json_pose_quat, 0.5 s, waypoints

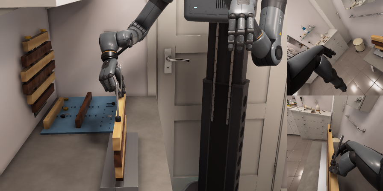R 512 -210 239, -11 39 -91, 99 15 -6, 14, tips 17 24 124, 25 65 125, 6 44 68, -13 41 60. L 509 216 464, 0 0 -100, -94 -33 0, 96, tips 17 13 122, 29 -106 123, 6 -107 125, -18 -107 121. Camera 1424 490 627, -79 -51 -33, -54 84 -2
{"right": {"position": [0.512, -0.210, 0.239], "rotation": [0.174, -0.643, -0.737, -0.112], "gripper": 0.014, "thumb": [0.017, 0.024, 0.124], "index": [0.025, 0.065, 0.125], "middle": [0.006, 0.044, 0.068], "ring": [-0.013, 0.041, 0.060]}, "left": {"position": [0.509, 0.216, 0.464], "rotation": [0.001, -0.816, 0.579, 0.001], "gripper": 0.096, "thumb": [0.017, 0.013, 0.122], "index": [0.029, -0.106, 0.123], "middle": [0.006, -0.107, 0.125], "ring": [-0.018, -0.107, 0.121]}}

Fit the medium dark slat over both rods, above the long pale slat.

{"right": {"position": [0.514, -0.214, 0.254], "rotation": [0.177, -0.646, -0.734, -0.115], "gripper": 0.017, "thumb": [0.017, 0.023, 0.124], "index": [0.026, 0.070, 0.125], "middle": [0.006, 0.044, 0.075], "ring": [-0.013, 0.040, 0.066]}}
